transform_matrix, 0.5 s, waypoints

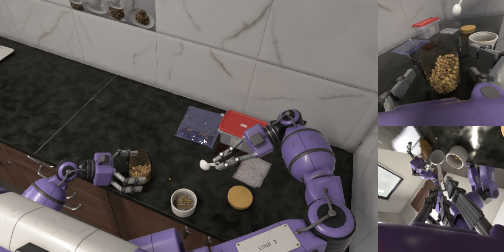R 371 -471 206, 5 88 -48, -92 -14 -36, 13. L 537 -243 56, -9 -95 -29, -100 9 0, 128. Camera -83 -146 942, 63 -28 -73, -36 -93 5
right matrix: 0.388 -0.920 0.052 0.371 -0.457 -0.143 0.878 -0.471 -0.800 -0.365 -0.476 0.206; gripper: 0.013
left matrix: -0.025 -0.996 -0.088 0.537 -0.289 0.092 -0.953 -0.243 0.957 0.001 -0.290 0.056; gripper: 0.128

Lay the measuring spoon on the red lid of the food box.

right matrix: 0.467 -0.873 0.140 0.401 -0.698 -0.267 0.665 -0.507 -0.543 -0.409 -0.734 0.222; gripper: 0.000
left matrix: -0.026 -0.996 -0.088 0.541 -0.290 0.091 -0.953 -0.199 0.957 0.001 -0.291 0.078
